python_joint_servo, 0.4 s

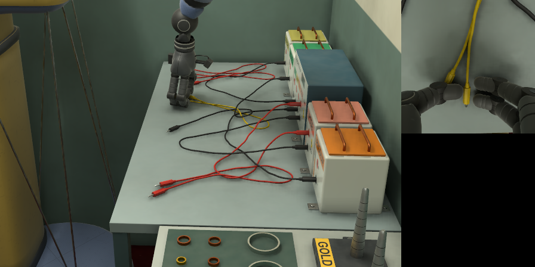R joints 85 25 -127 122 -49 -22 -75, 476 -38 5, -3 14 -99, -28 -95 -12, 15, tips 0 -19 158, 15 18 159, -15 19 160. Torso joints 878. Base. Camera 605 -1704 682, -4 90 -43, 100 5 0
arm.servo_j([1.486, 0.428, -2.219, 2.134, -0.857, -0.385, -1.313])
arm.gripper.move(0.015)
arm.move_thumb(0.000, -0.019, 0.158)
arm.move_index(0.015, 0.018, 0.159)
arm.move_middle(-0.015, 0.019, 0.160)
torso.move(0.878)
base.move(0.000, 0.000, 0.000)

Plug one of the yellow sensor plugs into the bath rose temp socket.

arm.servo_j([1.483, 0.425, -2.219, 2.129, -0.858, -0.382, -1.311])
arm.gripper.move(0.003)
arm.move_thumb(0.000, -0.015, 0.159)
arm.move_index(0.015, 0.011, 0.160)
arm.move_middle(-0.015, 0.011, 0.160)
